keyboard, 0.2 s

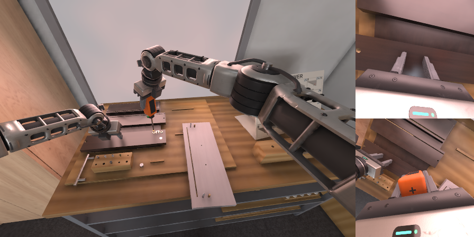R -125 326 471, -27 93 24, 66 -1 76, 42. L -299 490 429, -2 93 36, 100 0 7, 44. Base. Camera 544, 0 66 75, 100 0 0

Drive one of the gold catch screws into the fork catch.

R> a1 f1 s1 q5 x10
